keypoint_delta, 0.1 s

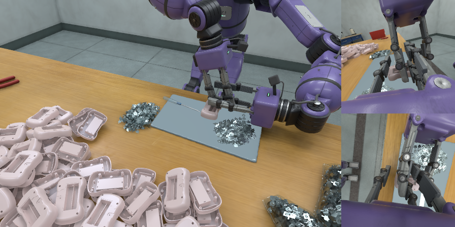R 177 394 586, 34 93 -16, -44 1 -90, 44. L 150 381 556, -89 8 44, 44 0 90, 45. Camera 1193, 1 63 78, 100 -2 0

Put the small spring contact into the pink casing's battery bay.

R500501501499500498503502506 L500501499497502494502501501
